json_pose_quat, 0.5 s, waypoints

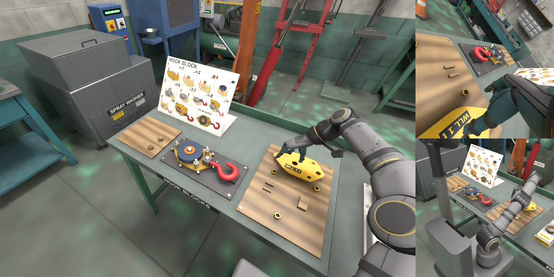R 531 170 76, 2 -1 -100, -29 96 -2, 50, tips 13 -4 105, 13 81 106, 5 36 62. Base. Camera 10 202 589, 61 38 -70, 53 -85 0
{"arm": {"position": [0.531, 0.170, 0.076], "rotation": [0.010, -0.148, 0.989, -0.009], "gripper": 0.050, "thumb": [0.013, -0.004, 0.105], "index": [0.013, 0.081, 0.106], "middle": [0.005, 0.036, 0.062]}, "base": [0.000, 0.000, 0.000]}

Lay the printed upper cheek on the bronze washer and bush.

{"arm": {"position": [0.583, 0.097, 0.045], "rotation": [0.000, -0.001, 1.000, -0.005], "index": [0.012, 0.083, 0.106]}, "base": [0.001, -0.001, 0.000]}
